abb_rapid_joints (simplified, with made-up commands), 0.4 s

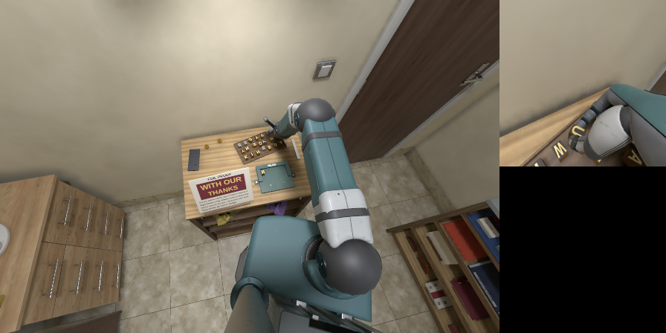R joints -19 77 77 -11 59, 673 252 44, 5 56 -82, 87 -42 -24, 4, tips 15 33 123, 16 60 125, 6 44 71. Torso joints 879. Base. Head 14 63. Camera 2 189 950, 44 11 -89, 24 -97 0
MoveAbsJ [-19.1,77.4,77.0,-11.1,59.2], v10, fine, tool0;
g_MoveTo 3.7;
Set_thumb [15.2,33.4,123.4];
Set_index [15.6,60.4,125.5];
Set_middle [6.4,43.8,70.7];
Set_torso [878.8];
Set_base [0.0,0.0,0.0];
Set_head [14.0,63.3];

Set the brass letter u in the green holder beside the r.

MoveAbsJ [-18.9,68.9,100.9,-29.4,60.1], v300, fine, tool0;
g_MoveTo 0.0;
Set_thumb [16.3,40.3,121.3];
Set_index [16.6,51.4,122.5];
Set_middle [6.4,43.9,66.6];
Set_base [-0.1,0.0,0.0];
Set_head [13.9,63.2];
